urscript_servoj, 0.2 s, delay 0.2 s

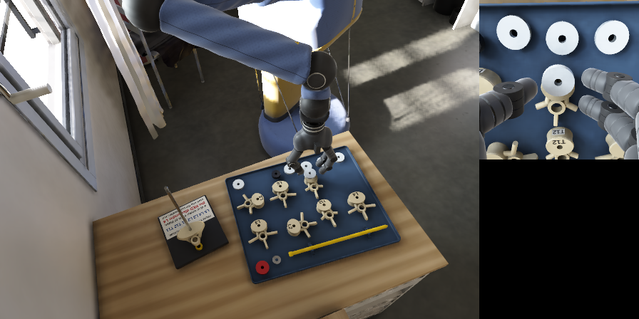R joints 17 109 -29 127 -69 4 70, 451 -641 65, 6 -5 -100, 62 79 0, 43, tips 0 -34 177, 15 32 178, -15 32 178. Torso joints 504. Base. Camera 742 -1153 935, -46 37 -81, 74 67 -11
servoj([0.3026, 1.9069, -0.5005, 2.2236, -1.2078, 0.0658, 1.2136])
rq_move(183)
set_thumb([0.000, -0.034, 0.177])
set_index([0.015, 0.032, 0.178])
set_middle([-0.015, 0.032, 0.178])
set_torso([0.504])
set_base([0.000, 0.000, 0.0000])

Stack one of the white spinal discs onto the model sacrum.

servoj([0.3882, 1.9717, -0.6720, 2.3682, -1.0369, -0.2344, 1.2690])
rq_move(178)
set_thumb([0.000, -0.035, 0.176])
set_index([0.015, 0.034, 0.178])
set_middle([-0.015, 0.034, 0.178])
set_base([0.000, 0.000, 0.0002])
